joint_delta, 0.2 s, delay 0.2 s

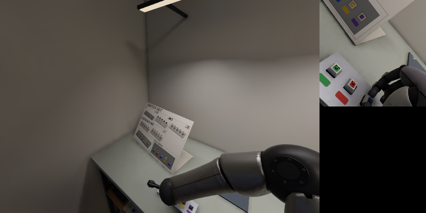R joints 134 11 38 117 -99 -58 135, 476 -46 17, 4 5 -100, 82 -58 0, 5, tips 15 25 91, 16 48 92, 6 37 56, -8 35 49. Torso joints 710. Base. Camera 144 6 562, 93 7 -36, 7 -100 0

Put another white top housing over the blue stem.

R506503502501506499493502t500498500i500502500m500500501r500500500 B500500500
